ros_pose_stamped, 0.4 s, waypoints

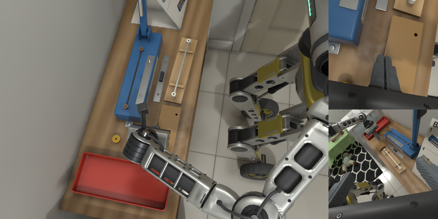R 303 -308 406, 33 79 -52, 83 -50 -23, 110. L 460 226 31, -5 -51 -86, -100 9 0, 1. Base. Camera 351 489 847, 10 -38 -92, -99 -11 -6
right_pose: {position: {x: 0.3032, y: -0.3081, z: 0.4059}, orientation: {x: -0.785, y: -0.379, z: -0.366, w: 0.325}}
right_gripper: {position: 0.1100}
left_pose: {position: {x: 0.4605, y: 0.2261, z: 0.0313}, orientation: {x: 0.651, y: -0.711, z: 0.177, w: 0.196}}
left_gripper: {position: 0.0008}
base: {forward: 0.0000, left: 0.0000, turn_left: 0.000}

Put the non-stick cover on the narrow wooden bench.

right_pose: {position: {x: 0.3031, y: -0.3081, z: 0.4059}, orientation: {x: -0.785, y: -0.379, z: -0.366, w: 0.325}}
left_pose: {position: {x: 0.4605, y: 0.2260, z: 0.0173}, orientation: {x: 0.652, y: -0.711, z: 0.176, w: 0.195}}
left_gripper: {position: 0.0025}
base: {forward: -0.0002, left: 0.0000, turn_left: 0.000}
